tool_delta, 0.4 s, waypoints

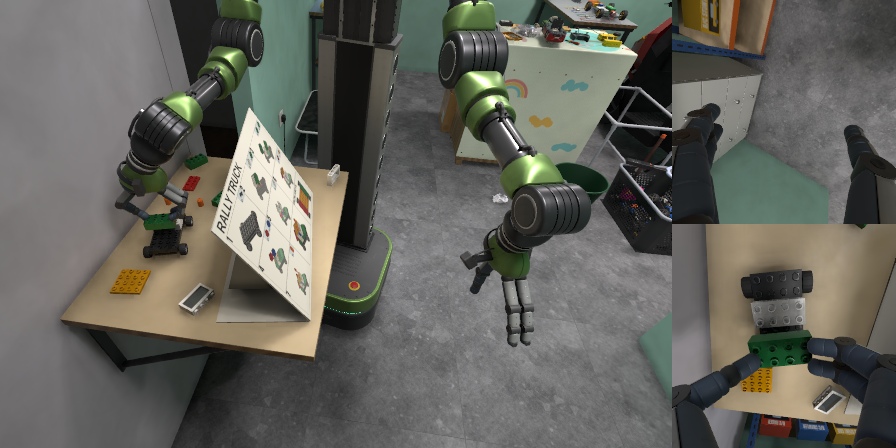R -380 572 607, 0 100 1, 99 -1 16, 44, tips 0 -31 129, 12 30 131, -12 30 131. L 315 556 371, 5 94 -34, -13 34 93, 126, tips 0 75 145, 12 -74 147, -12 -74 147. Base. Camera 662, 3 69 73, 100 -4 0

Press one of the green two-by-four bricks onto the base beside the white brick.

R499499512501500501485t500504499i500497499m500496499 L500500500 B500500500
